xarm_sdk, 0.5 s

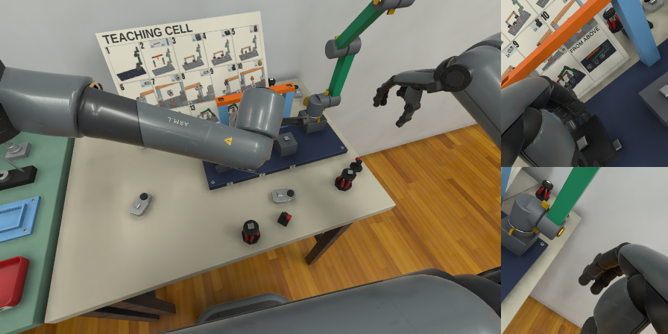R 500 -458 131, 0 0 -100, 100 9 0, 64, tips 17 6 124, 27 87 125, 6 87 125, -13 40 66. L 509 -90 76, 0 1 -100, -99 -11 0, 47, tips 17 -13 123, 26 -77 124, 6 -77 124, -14 -43 56. Base. Head -11 54. Camera 122 -14 522, 57 -12 -81, -20 -98 0
right.set_servo_cartesian([499.5, -457.7, 131.3, -180.0, -0.3, 95.0])
right.set_gripper_position(568)
right.move_thumb(17.0, 6.4, 123.7)
right.move_index(27.2, 87.1, 124.8)
right.move_middle(5.6, 86.9, 124.8)
right.move_ring(-13.1, 40.2, 66.5)
left.set_servo_cartesian([508.7, -89.9, 76.2, -179.8, 0.8, -83.5])
left.set_gripper_position(420)
left.move_thumb(16.6, -13.2, 123.4)
left.move_index(26.3, -77.1, 124.3)
left.move_middle(5.6, -77.2, 124.2)
left.move_ring(-13.6, -43.2, 56.1)
base.move(0.0, 0.0, 0.0)
head.move(-11.4, 54.3)

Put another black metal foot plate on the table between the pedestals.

right.set_servo_cartesian([499.3, -457.9, 131.4, -180.0, -0.3, 95.0])
right.set_gripper_position(566)
right.move_thumb(17.0, 6.6, 123.7)
right.move_index(27.3, 86.6, 124.9)
right.move_middle(5.6, 86.9, 124.3)
right.move_ring(-13.3, 40.8, 66.2)
left.set_servo_cartesian([509.7, -96.8, 68.5, -179.8, 0.8, -83.6])
left.set_gripper_position(290)
left.move_thumb(21.2, -52.4, 112.3)
left.move_index(24.4, -55.9, 119.4)
left.move_middle(5.6, -56.9, 118.0)
left.move_ring(-13.4, -42.7, 56.4)
